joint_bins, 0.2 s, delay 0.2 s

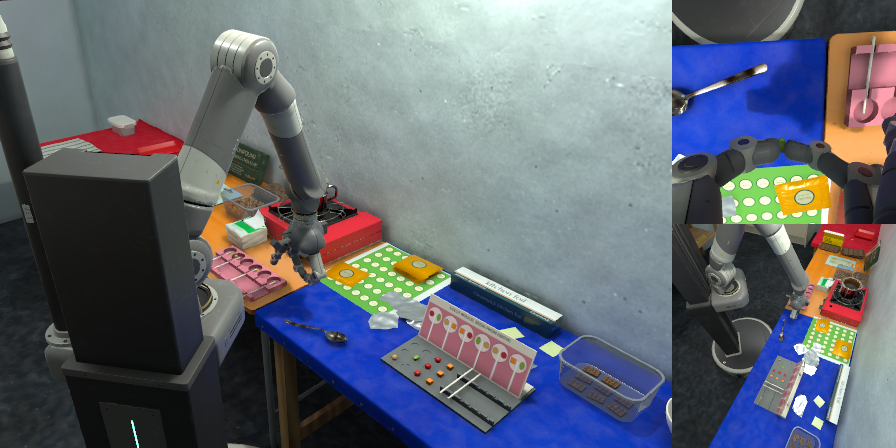R joints 35 26 13 127 -14 31 -72, 451 -156 88, 3 4 -100, 69 72 5, 3, tips 0 -16 158, 30 113 166, 0 10 161, -30 113 166. Torso joints 631. Base. Camera -798 -481 917, 87 17 -46, 19 -98 -1

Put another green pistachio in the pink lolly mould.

111 135 132 117 122 133 134 0 128 128 128 128 128 128 128 128 128 128 128 128 128 128 128 128
